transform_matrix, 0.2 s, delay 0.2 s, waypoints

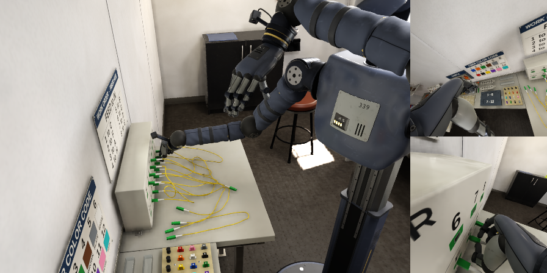R 438 -709 941, 38 -22 -90, -44 -90 4, 5, tips 16 32 106, 18 59 109, 6 45 63, -10 43 56, -22 41 51. L 433 -86 1471, 0 0 -100, -100 0 0, 96, tips 15 12 123, 21 -106 124, 4 -106 125, -13 -107 122, -28 -104 102. Base. Camera 863 418 1787, -44 -73 -53, -84 54 -5
right matrix: 0.816 -0.435 0.380 0.438 -0.376 -0.900 -0.222 -0.709 0.438 0.038 -0.898 0.941; gripper: 0.005; thumb: 0.016 0.032 0.106; index: 0.018 0.059 0.109; middle: 0.006 0.045 0.063; ring: -0.010 0.043 0.056; little: -0.022 0.041 0.051
left matrix: 0.001 -1.000 -0.001 0.433 -1.000 -0.001 0.000 -0.086 0.000 0.001 -1.000 1.471; gripper: 0.096; thumb: 0.015 0.012 0.123; index: 0.021 -0.106 0.124; middle: 0.004 -0.106 0.125; ring: -0.013 -0.107 0.122; little: -0.028 -0.104 0.102
base: 0.000 0.000 0.000

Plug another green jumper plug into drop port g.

right matrix: 0.798 -0.460 0.390 0.427 -0.414 -0.888 -0.200 -0.701 0.438 -0.002 -0.899 0.935; thumb: 0.017 0.033 0.106; index: 0.018 0.062 0.108; middle: 0.006 0.044 0.070; ring: -0.010 0.041 0.061; little: -0.022 0.039 0.056
left matrix: 0.001 -1.000 -0.001 0.433 -1.000 -0.001 0.000 -0.085 0.000 0.001 -1.000 1.471
